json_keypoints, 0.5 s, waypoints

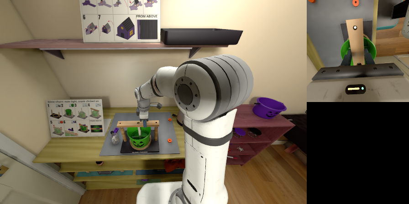R 449 179 222, 0 0 -100, -100 2 0, 37. Base. Camera 10 146 728, 79 -3 -61, -4 -100 0
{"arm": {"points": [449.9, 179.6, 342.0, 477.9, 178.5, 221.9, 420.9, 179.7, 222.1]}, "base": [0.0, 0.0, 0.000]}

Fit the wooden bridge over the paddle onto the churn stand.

{"arm": {"points": [450.1, 179.4, 333.2, 474.2, 178.7, 213.1, 425.2, 179.7, 213.3]}}
